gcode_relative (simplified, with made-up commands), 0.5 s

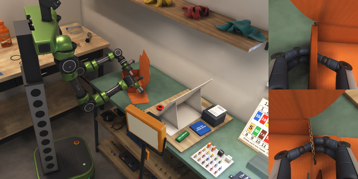R 670 -106 15, 65 -2 -76, -5 -100 -2, 0, tips 0 -7 128, 12 8 131, -12 9 130. L 695 114 14, 57 -16 -81, -21 -98 4, 5, tips 0 7 128, 12 -15 130, -12 -15 131. Base. Camera -150 -1681 1315, 35 73 -59, 92 -40 5

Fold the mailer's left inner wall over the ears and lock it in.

T1 G91 G1 X-0.6 Y-0.7 Z0.4
T2 G91 G1 X-0.5 Y-0.8 Z-15.3 A-1.0 B-7.9 C0.4 S0.0
